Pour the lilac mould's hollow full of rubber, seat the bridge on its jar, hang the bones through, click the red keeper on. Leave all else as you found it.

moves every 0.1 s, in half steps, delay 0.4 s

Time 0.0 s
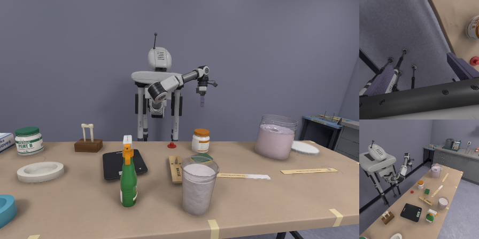C516 R545554531507599491482492402110e471528489

hold
R493490494498502494500
R485476482497506486500
R473458470494512479500
R465444460493516471500
R462434457491518467500
R458432454491518465500
R458432454491518465500
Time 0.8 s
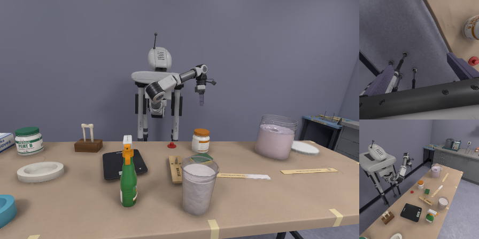C516 R543551529513599489479492403110e468528489

R458434454491518465500e436520501
R458432454489518468500e443520503
R458432454489518468500e426508518
R458430454491518465500e415502529
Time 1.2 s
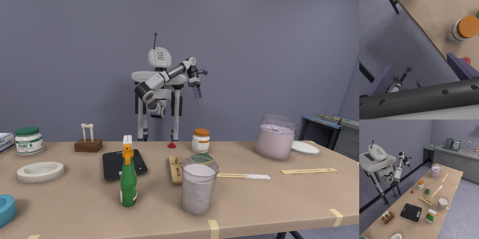C516 R535538519533592480465493407110e453529489

R456430453491518465500
R456430453491518465500
R458430452491518465500
R456428453491518465500
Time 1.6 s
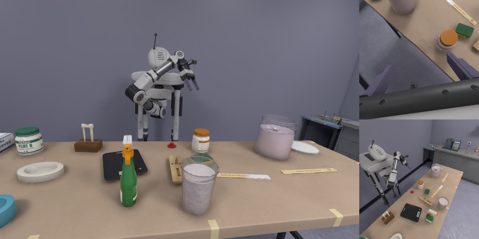C516 R526524510551580469452497412110e439533490

R456428453491518465500e464522508
R456428453489518466500e471520507
R456428453489518466500e472520507
R457436457492516469500
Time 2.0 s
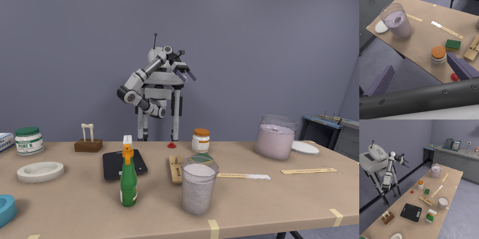C516 R517509500565563457441505419110e426535494

R465446464494514474500
R477466479495510483500
R490484491
hold
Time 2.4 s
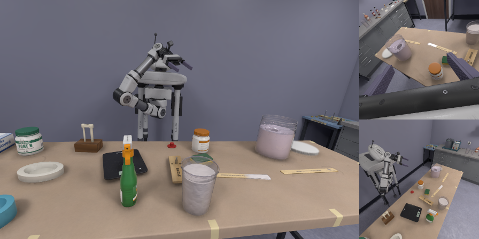C516 R508494490571543444434515427110e419540496

hold
hold
hold
R488510481499510503500
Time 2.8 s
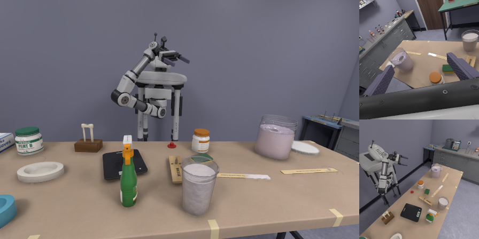C516 R504488486572534439432520430110e416541497

R476522462497522503500
R463532444497532503500
R457536435495536504500e470516516
R453538430495540504500e471514518
R451538431495540504500e471510520
